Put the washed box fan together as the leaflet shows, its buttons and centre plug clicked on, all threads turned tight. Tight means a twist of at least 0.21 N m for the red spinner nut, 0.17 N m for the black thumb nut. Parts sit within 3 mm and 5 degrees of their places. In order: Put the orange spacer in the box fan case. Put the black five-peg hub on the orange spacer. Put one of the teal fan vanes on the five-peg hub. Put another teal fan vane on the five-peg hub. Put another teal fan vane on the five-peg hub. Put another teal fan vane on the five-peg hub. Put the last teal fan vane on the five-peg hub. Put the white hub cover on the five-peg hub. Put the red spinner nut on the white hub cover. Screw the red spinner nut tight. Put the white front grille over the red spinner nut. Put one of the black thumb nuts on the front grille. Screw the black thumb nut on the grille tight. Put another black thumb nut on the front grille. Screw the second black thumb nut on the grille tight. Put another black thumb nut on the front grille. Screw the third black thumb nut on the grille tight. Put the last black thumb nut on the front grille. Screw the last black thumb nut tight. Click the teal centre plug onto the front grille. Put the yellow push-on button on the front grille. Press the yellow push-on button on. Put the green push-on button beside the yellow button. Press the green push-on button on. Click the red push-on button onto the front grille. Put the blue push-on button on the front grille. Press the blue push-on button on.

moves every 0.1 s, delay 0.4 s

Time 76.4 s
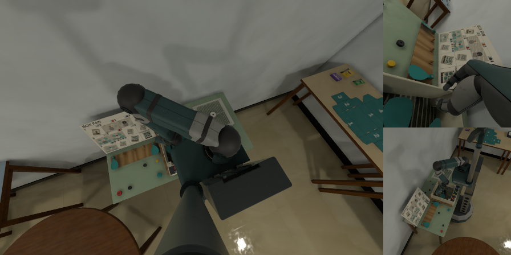C570 R442727306498598519401496514010t516528623i516564624m506543573e448591306

R476516500512486501500
R482524500512486500500
R488529499512487500500
R494529498509490501500i500501500
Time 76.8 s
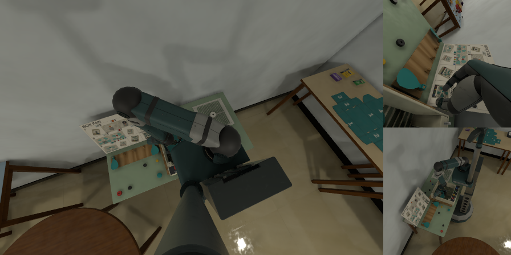C570 R429726307493594533401496490008t516529624i516563625m506543573e447590301

R498524498506494501500
R499514499
hold
R500500500500500500500
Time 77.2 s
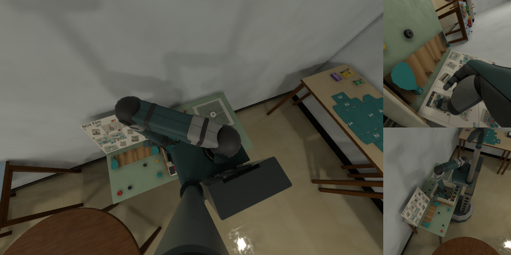C570 R420735308484587547405499470013t515527624i515567625m506543574e444600299

hold
R500501500
R497510501
R494520502
